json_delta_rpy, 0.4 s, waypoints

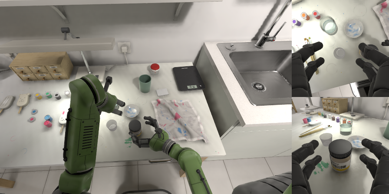R 417 5 849, 67 70 -25, 73 -69 0, 84, tips 18 -50 147, 18 50 147, -18 50 147, -18 -50 147. L 473 126 961, 42 -4 -91, -33 -94 -11, 70, tips 18 43 147, 18 -43 147, -18 -43 147, -18 43 147. Camera 105 -4 1497, 61 -3 -80, -6 -100 0

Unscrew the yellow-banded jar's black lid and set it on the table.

{"right": {"position": {"x": 19.7, "y": 19.0, "z": -52.8}, "rotation": {"roll": -0.4, "pitch": 0.0, "yaw": 0.0}, "grip": 0.58, "thumb": {"thumb_x": 0.0, "thumb_y": 5.9, "thumb_z": 0.0}, "index": {"index_x": 0.0, "index_y": -7.9, "index_z": 0.0}, "middle": {"middle_x": 0.0, "middle_y": -7.9, "middle_z": 0.0}, "ring": {"ring_x": 0.0, "ring_y": 7.9, "ring_z": 0.0}}, "left": {"position": {"x": 0.3, "y": 0.0, "z": -0.4}, "grip": 0.56, "thumb": {"thumb_x": 0.0, "thumb_y": 0.3, "thumb_z": 0.0}, "index": {"index_x": 0.0, "index_y": -0.3, "index_z": 0.0}, "middle": {"middle_x": 0.0, "middle_y": -0.3, "middle_z": 0.0}, "ring": {"ring_x": 0.0, "ring_y": 0.3, "ring_z": 0.0}}}
